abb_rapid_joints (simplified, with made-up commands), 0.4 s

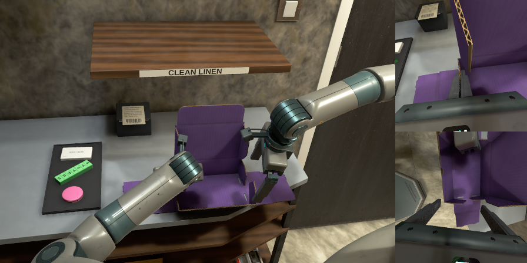R joints 102 31 -101 125 -102 82 -150, 548 -106 114, 30 -2 -95, 86 -43 28, 125. L joints 61 29 -70 108 32 -79 58, 713 74 20, 64 -16 -75, -25 -97 0, 2. Torso joints 666. Base. Camera -70 409 827, 72 -37 -59, -42 -90 6
T_ROB_R: MoveAbsJ [101.9,31.4,-100.9,124.6,-102.1,82.5,-149.7], v10, fine, tool0;
T_ROB_R: g_MoveTo 125.0;
T_ROB_L: MoveAbsJ [60.8,29.4,-70.3,108.0,32.3,-78.6,57.6], v10, fine, tool0;
T_ROB_L: g_MoveTo 2.0;
Set_torso [665.8];
Set_base [0.0,0.0,0.0];

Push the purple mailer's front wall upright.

T_ROB_R: MoveAbsJ [98.0,31.5,-102.6,119.7,-105.1,79.5,-153.8], v100, fine, tool0;
T_ROB_R: g_MoveTo 107.2;
T_ROB_L: MoveAbsJ [60.7,28.9,-70.6,106.4,34.1,-78.5,56.8], v30, fine, tool0;
T_ROB_L: g_MoveTo 0.0;
Set_torso [665.0];
Set_base [0.0,-0.1,0.0];
